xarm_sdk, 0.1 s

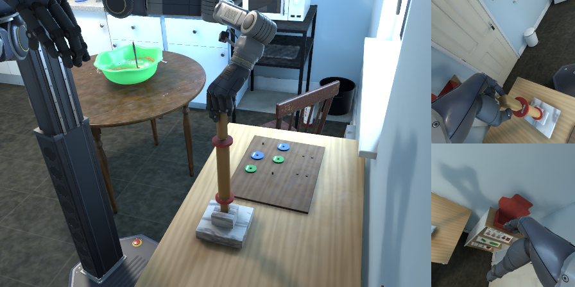R 487 -341 718, 0 0 -100, 100 0 0, 96, tips 15 -12 123, 21 106 124, 4 106 125, -13 107 122, -28 104 102. L 550 45 418, 0 0 -100, 30 95 0, 18, tips 15 -25 124, 15 -69 125, 6 -45 63, -10 -42 56, -22 -42 51. Base. Camera 1034 -708 933, -46 69 -56, 84 54 -4
right.set_servo_cartesian([486.6, -341.4, 718.1, -179.8, -0.2, 90.0])
right.set_gripper_position(850)
right.move_thumb(14.9, -12.0, 123.1)
right.move_index(21.1, 105.6, 124.2)
right.move_middle(3.9, 106.3, 125.3)
right.move_ring(-12.5, 106.7, 121.6)
right.move_little(-28.2, 104.4, 102.2)
left.set_servo_cartesian([550.2, 44.6, 418.4, 179.8, -0.1, 162.6])
left.set_gripper_position(155)
left.move_thumb(15.3, -24.5, 124.0)
left.move_index(15.3, -69.4, 124.9)
left.move_middle(6.1, -44.7, 62.5)
left.move_ring(-10.1, -42.4, 55.8)
left.move_little(-22.1, -42.1, 50.6)
base.move(0.0, 0.0, 0.0)

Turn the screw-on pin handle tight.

right.set_servo_cartesian([486.0, -339.8, 718.8, -179.8, -0.1, 90.0])
left.set_servo_cartesian([549.7, 45.1, 418.8, 180.1, 0.2, 189.6])
left.set_gripper_position(187)
left.move_thumb(15.4, -21.8, 123.9)
left.move_index(15.3, -72.4, 124.9)
left.move_middle(6.0, -43.7, 68.5)
left.move_ring(-10.0, -41.4, 59.8)
left.move_little(-22.1, -40.1, 53.6)
base.move(-0.2, 0.1, 0.0)
